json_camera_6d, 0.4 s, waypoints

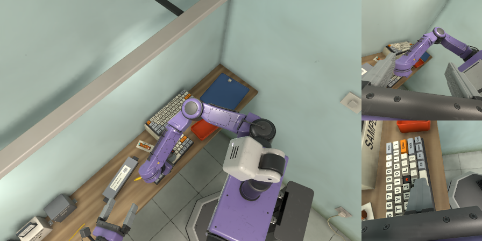R -38 189 1384, 48 -18 86, 76 57 -30, 0. L -204 297 967, 34 -77 53, 86 4 -50, 94. Base. Camera 1376, -3 -45 -89
{"right": {"position": [-0.038, 0.189, 1.384], "rotation": [0.438, -0.801, -0.408, 0.762, 0.572, -0.305], "gripper": 0.000}, "left": {"position": [-0.204, 0.297, 0.967], "rotation": [-0.370, -0.632, -0.682, 0.864, 0.037, -0.503], "gripper": 0.094}, "base": [0.000, 0.000, 0.000]}

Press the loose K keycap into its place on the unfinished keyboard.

{"right": {"position": [0.020, 0.096, 1.391], "rotation": [0.472, -0.802, -0.365, 0.752, 0.583, -0.307], "gripper": 0.013}, "left": {"position": [-0.202, 0.297, 0.966], "rotation": [-0.367, -0.632, -0.683, 0.865, 0.038, -0.501], "gripper": 0.094}, "base": [0.000, 0.000, 0.000]}
